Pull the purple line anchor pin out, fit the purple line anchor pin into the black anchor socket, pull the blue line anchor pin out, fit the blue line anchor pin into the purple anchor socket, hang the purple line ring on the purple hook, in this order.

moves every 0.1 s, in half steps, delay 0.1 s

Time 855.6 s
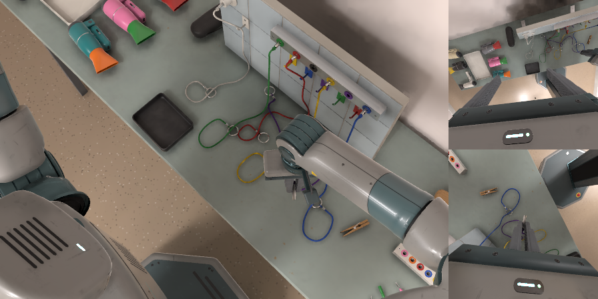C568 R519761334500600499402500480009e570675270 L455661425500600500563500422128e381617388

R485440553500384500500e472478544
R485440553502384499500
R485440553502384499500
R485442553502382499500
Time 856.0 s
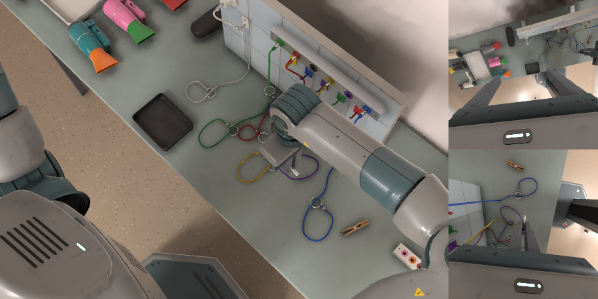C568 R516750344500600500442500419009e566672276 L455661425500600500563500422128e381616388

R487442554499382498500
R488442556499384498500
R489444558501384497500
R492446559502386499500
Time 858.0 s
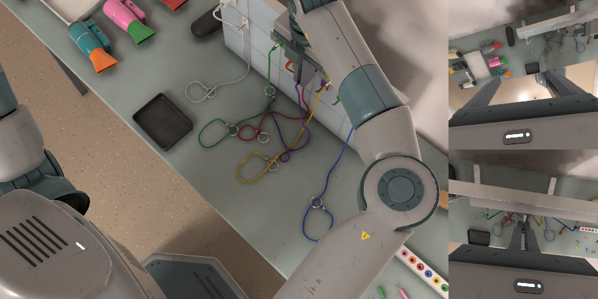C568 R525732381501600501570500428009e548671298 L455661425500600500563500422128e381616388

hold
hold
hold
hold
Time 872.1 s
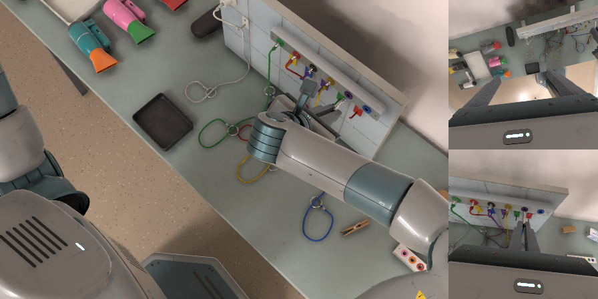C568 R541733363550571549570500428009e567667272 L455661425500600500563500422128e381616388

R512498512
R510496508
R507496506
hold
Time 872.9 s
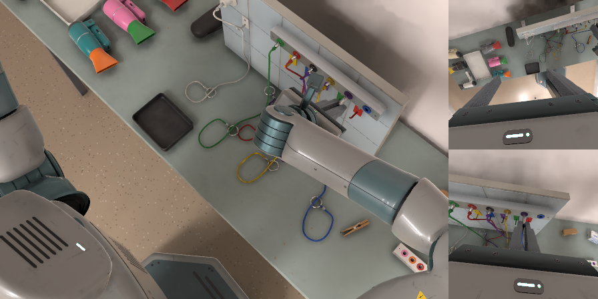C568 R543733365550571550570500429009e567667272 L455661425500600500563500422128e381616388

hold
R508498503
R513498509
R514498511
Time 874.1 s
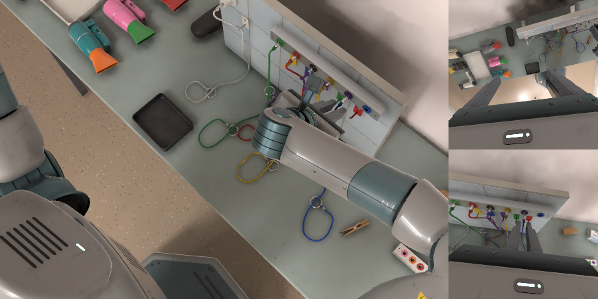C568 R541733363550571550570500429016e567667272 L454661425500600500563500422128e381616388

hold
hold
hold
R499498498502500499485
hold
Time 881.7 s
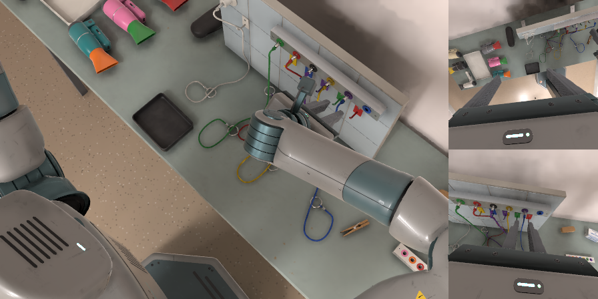C568 R537729361551570550570500428025e565662273 L455661425500600500563500422128e381617388

R447518500494492507500
R449542512489486509500
R444574526479474516500
R434600534471462522500
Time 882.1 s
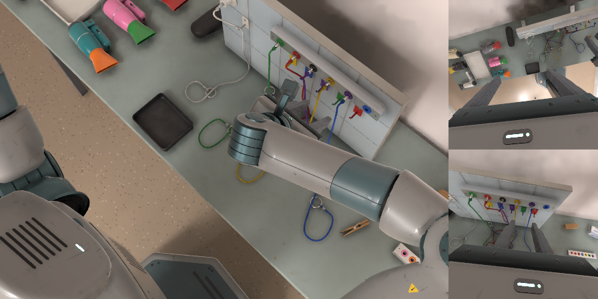C568 R529732361546574549574500432046e563665277 L454661425500600500563500422128e381617388

R430622539464454527500
R430630539461452526500
R437624535462454524500
R446610531467458519500
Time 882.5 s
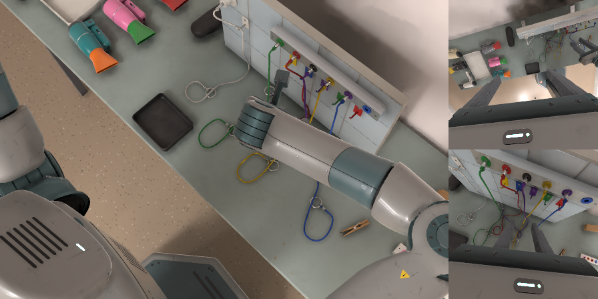C568 R518752367523588541588499452046e562677284 L455661425500600500563500422128e381617388

R460594529472464515500
R473584528475470512500
R486580533479478507500
R498576534486484504500
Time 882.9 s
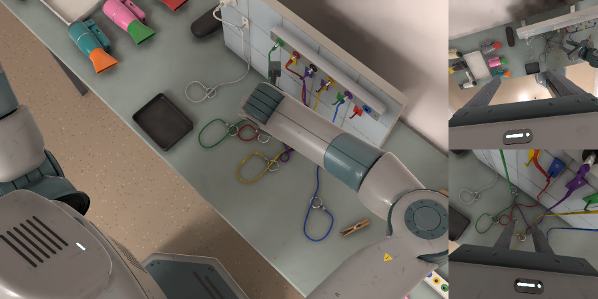C568 R511770374507596526596500472046e558687290 L455661425500600500563500422128e381617388

R508568536
R515556533498496501500
R515540524
R511524515
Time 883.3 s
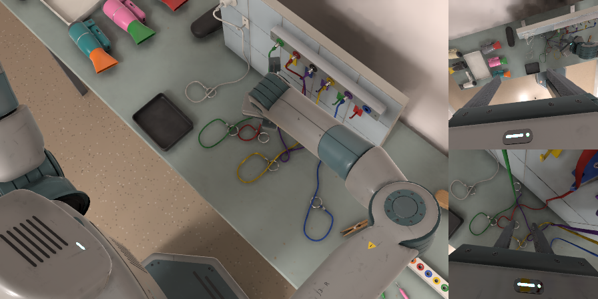C568 R513780380505597523597500476046e554694294 L455661425500600500563500422128e381616388

hold
hold
hold
R499498498
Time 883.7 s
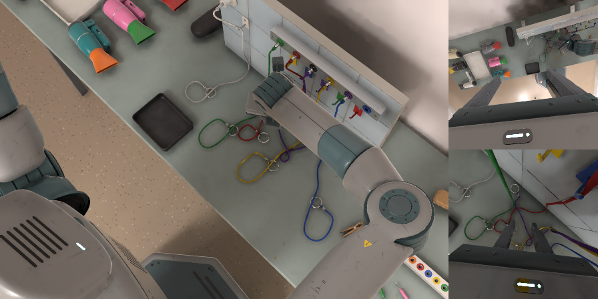C568 R513782381506597523597500476046e554695295 L455661425500600500563500422128e381616388

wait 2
R501508502500500500479
R502524505
R505548511
R505566515
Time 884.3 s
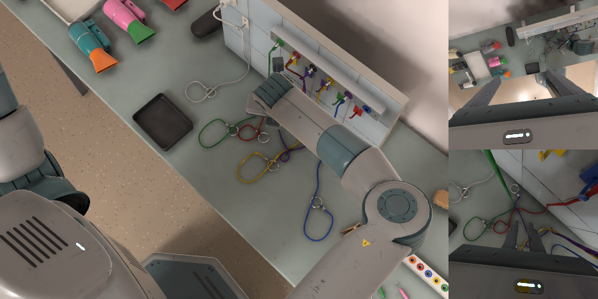C568 R514785382505597523597500476025e553698296 L455661425500600500563500422128e381617388

R505566515
R503556512
R501536506
R501522502
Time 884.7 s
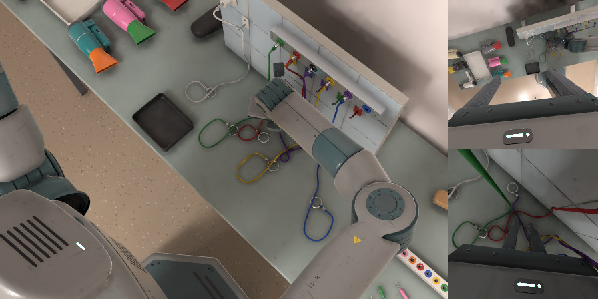C568 R514795384505597523597500476025e550704297 L455661425500600500563500422128e381616388

hold
hold
hold
R501500497500502500476
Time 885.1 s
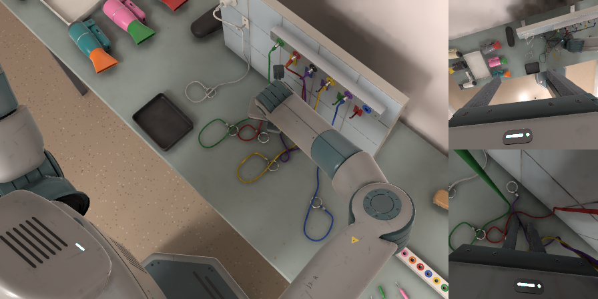C568 R514796384506597523597500476025e550705297 L454661425500600500563500422128e381616388

hold
hold
R499500498
hold
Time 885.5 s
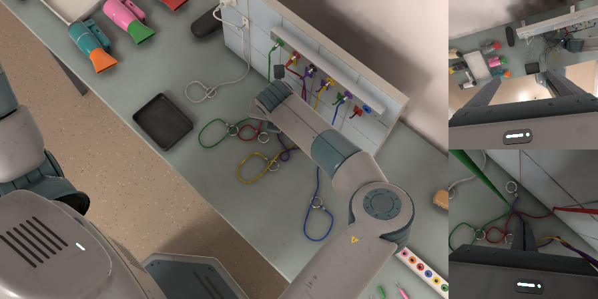C568 R515796384506597523597500475003e550705297 L455661425500600500563500422128e381617388

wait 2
R499490494
R499476487
R499456478
R499442470
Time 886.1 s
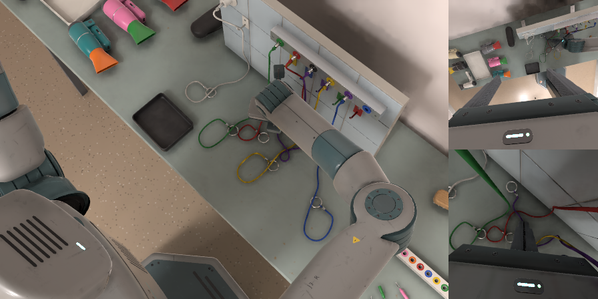C568 R515793383506597523597500475003e551703297 L455661425500600500563500422128e381617388

R499434465
R498430466
R498428468
R498428468
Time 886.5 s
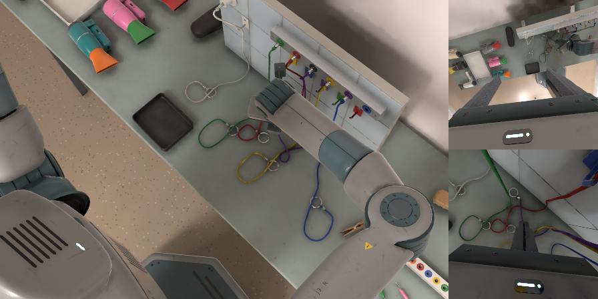C568 R514781378506597524597500475003e555696293 L455661425500600500563500422128e381616388

R499426470
R499420470
R496414471500498500500
R493410470
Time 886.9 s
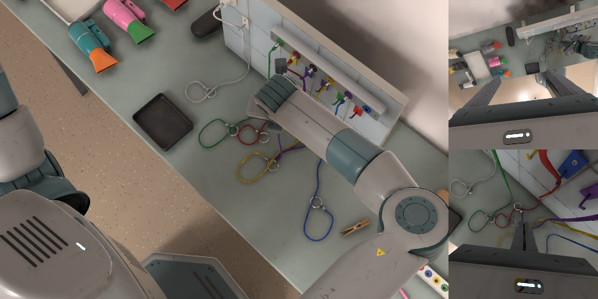C568 R514769373506597524597500476003e559687289 L455661425500600500563500422128e381617388

R482418471500492500500
R470432472498488501500
R453452473496480500500
R438470475492474501500
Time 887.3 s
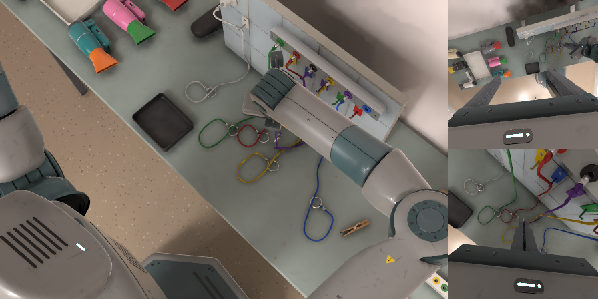C568 R509758369504597523599500483003e559680287 L455661425500600500563500422128e381617388

R417488476487466501500
R402500477486462502500
R388510476483458501500e449502556
R386514473482456499500
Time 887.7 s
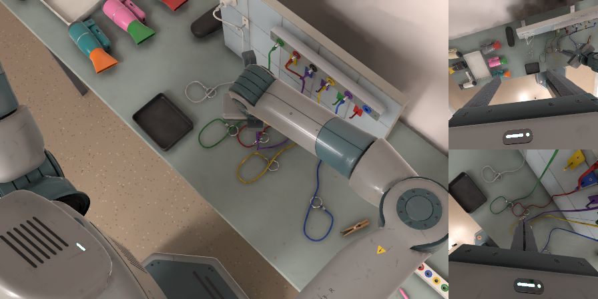C568 R496758366500599517600500502003e554679294 L455661425500600500563500422128e381617388

R397518468481458498500
R412520461483462497500
R436522450486466498500
R459524439488472499500
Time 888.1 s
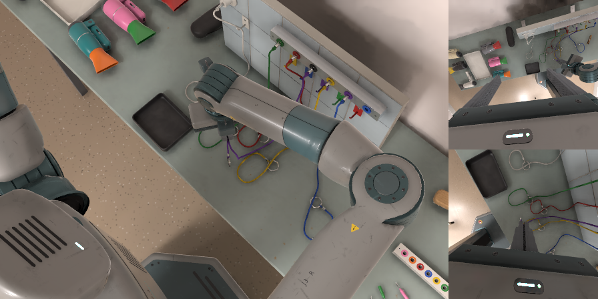C568 R480761360499600506597499524003e545679302 L454661425500600500563500422128e381616388

R485528428488480499500
R501532420490488498500
R513538417
R519544417
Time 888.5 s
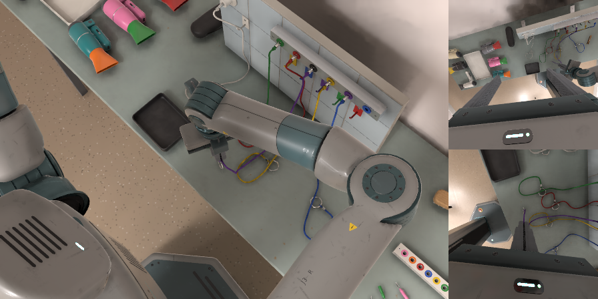C568 R479767347500600501594500533003e548682300 L455661425500600500563500422128e381616388

R522552418
R522558422
R521566431
R518572439498500501500
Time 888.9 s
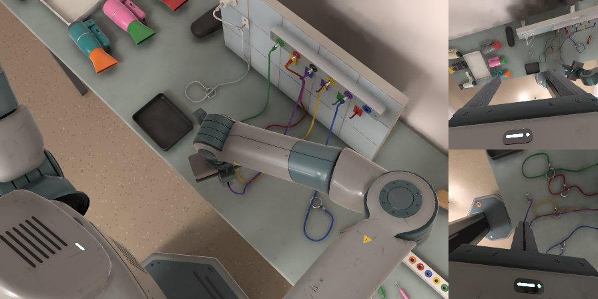C568 R483777335500600501594500533003e554687295 L455661425500600500563500422128e381616388

R516580449e520550480 Le506502504
R513584457
R510580469
R506570480
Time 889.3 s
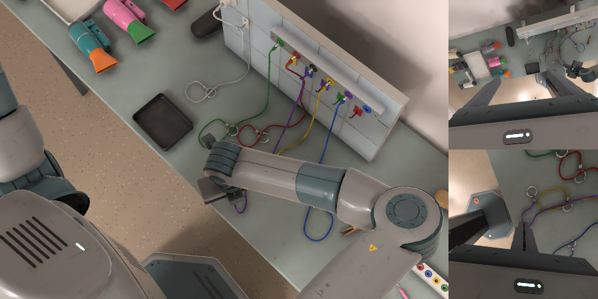C568 R485791329499600500594501533003e557696291 L455661425500600500563500422128e381617388

R503550488
R501530493502500499515
R500514496
hold
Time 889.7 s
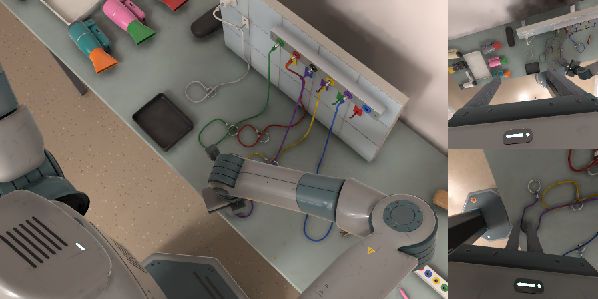C568 R486796328500600500594500533018e557701291 L455661425500600500563500422128e381617388

R499500498500500500500
R499496498
R499484498
R499470498500500500540
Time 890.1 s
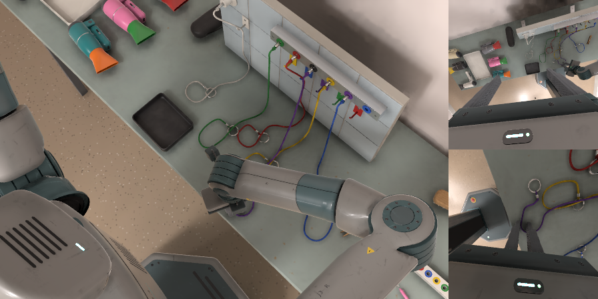C568 R486796328500600500594500533018e557701291 L455661425500600500563500422128e381617388

R496452506500500500540
R494442516500500500522
R487444534
R480454553
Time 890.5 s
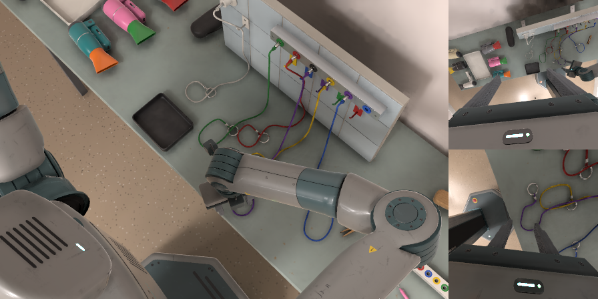C568 R485788330500600500594500533061e556695292 L455661425500600500563500422128e381617388

R473464576
R468470589
R474480569
R484488538
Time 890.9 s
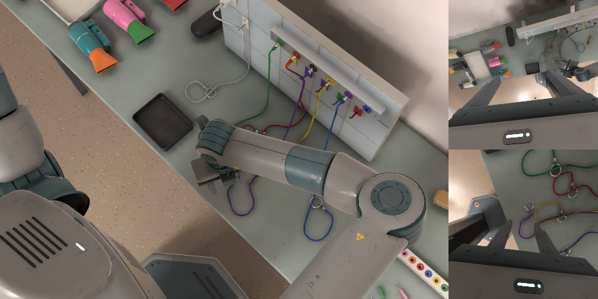C568 R480783343500600500594500533061e549692299 L454661425500600500563500422128e381617388

hold
hold
hold
hold
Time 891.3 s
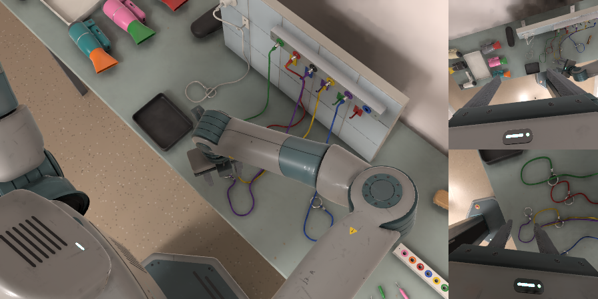C568 R480782345500600500594500533061e548692300 L455661425500600500563500422128e381616388

R491494519
R484490538
R483488541
R489492529
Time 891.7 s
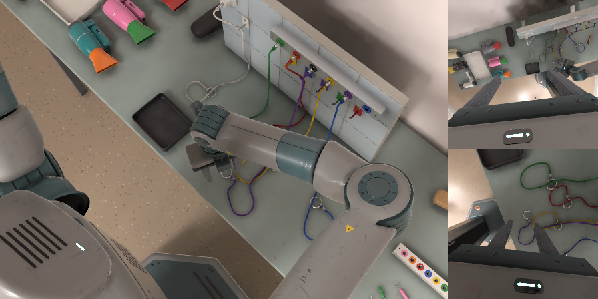C568 R478782350500600500594500533061e545692303 L455661425500600500563500422128e381616388

hold
R497496503
hold
R499498498
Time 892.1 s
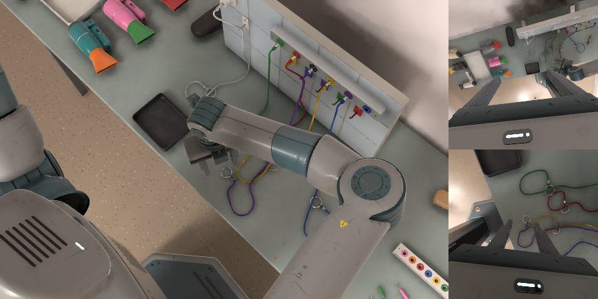C568 R477781351500600500594500533061e544692304 L455661425500600500563500422128e381616388

hold
hold
hold
R502506499500492500481
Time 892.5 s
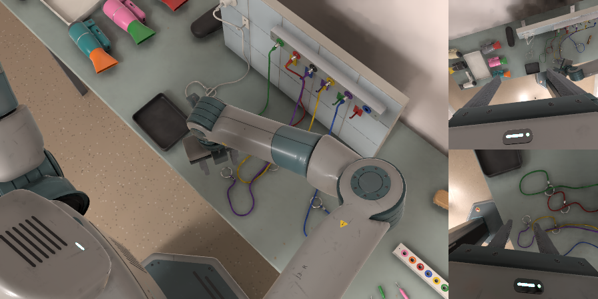C568 R477781352500600500594500533056e544692304 L455661425500600500563500422128e381616388

R503518501500482500500
R506532504500462500500
R509546505500446500500
R509554505502436499500
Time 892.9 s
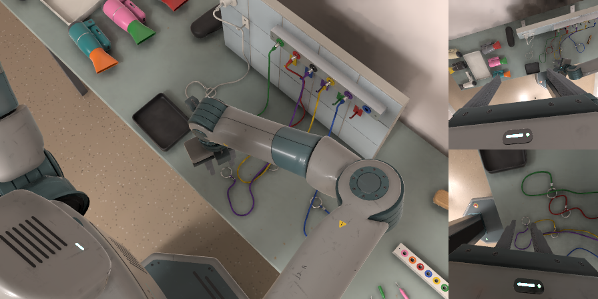C568 R478786352500600500587501549042e544695304 L455661425500600500563500422128e381616388

R507558506502438499500
R503554503502456499500
R502544499500476500500
R501530497
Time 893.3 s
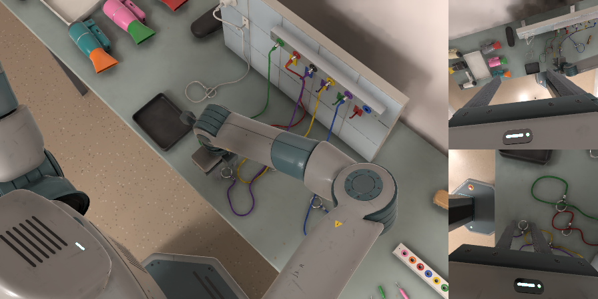C568 R479795353500600500570500571042e543700304 L455661425500600500563500422128e381616388

R501518497
R499508498
R499504498502500499460
R499502498
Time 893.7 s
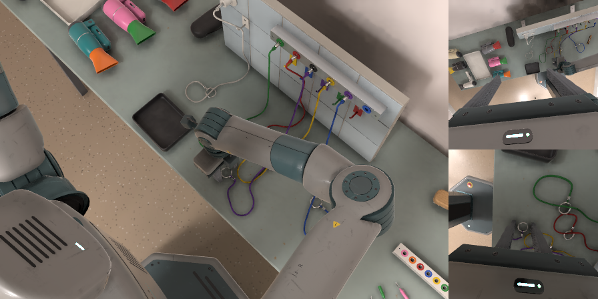C568 R479797353500600500569500572040e543702304 L455661425500600500563500422128e381616388

hold
hold
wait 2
R501490497
R501476497
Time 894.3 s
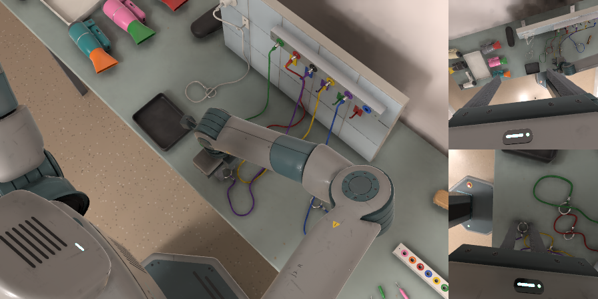C568 R479797353500600500569500572029e543702304 L455661425500600500563500422128e381617388

R501448497500502500500
R501424497501506502500
R504406498504518505500
R509398500511532510500
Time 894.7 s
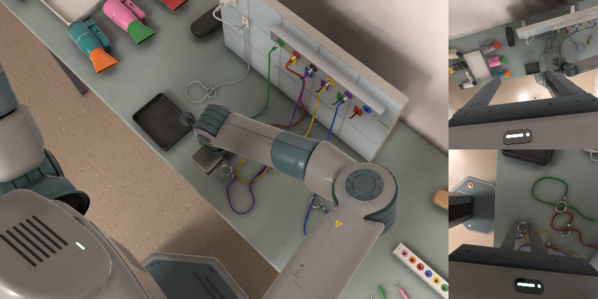C568 R479789353500600501571500571029e545695303 L455661425500600500563500422128e381616388

R516396501521548517500
R523398503530560522500
R531402506539566522500
R538408507541566519500
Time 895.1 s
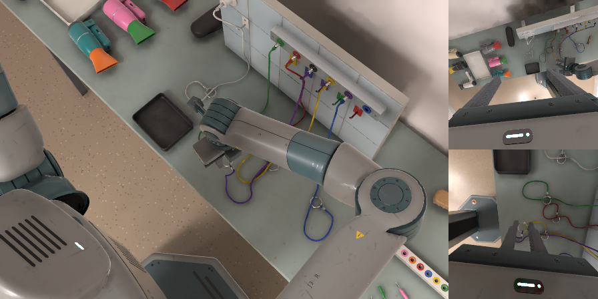C568 R482772354493599514587499549029e555688293 L455661425500600500563500422128e381616388

R544412509544566515500
R549416511544566511500
R556418512545568508500
R564422515547570503500
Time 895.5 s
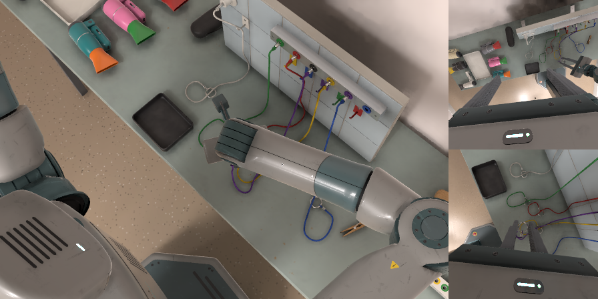C568 R491757356497590543600499508029e564685282 L455661425500600500563500422128e381617388

R567422516549570497500
R569424517549572491500
R569426517547572487500
R569430517545570482500
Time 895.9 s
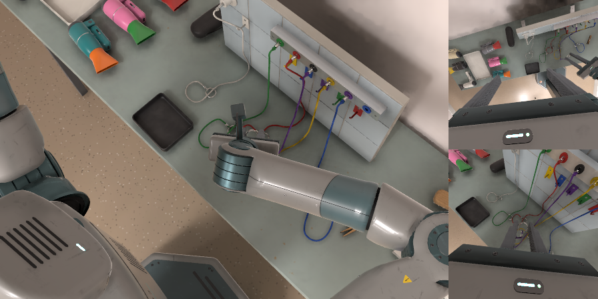C568 R501746359517577561596500473029e564684282 L455661425500600500563500422128e381617388

R566440519539564480500e454478558
R562450520534556478500e448452559
R562464525526548479500e447440553
R559478528520540482500e450440545
